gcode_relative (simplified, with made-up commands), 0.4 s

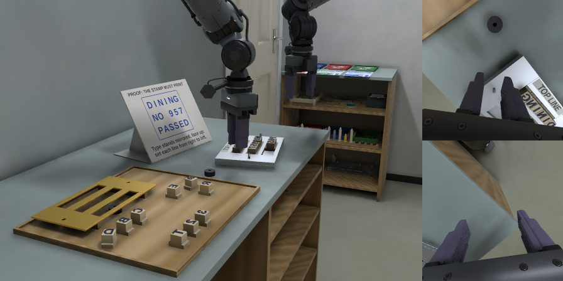R 249 -309 113, 0 0 -100, -59 -81 0, 74. L 279 153 71, 0 0 -100, 76 -65 0, 29. Base. Camera -116 1145 382, 41 -87 -28, -91 -42 -1

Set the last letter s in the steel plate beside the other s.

T2 G91 G1 X20.3 Y76.9 Z-0.2 A-0.1 B0.1 C-32.4 S28.9
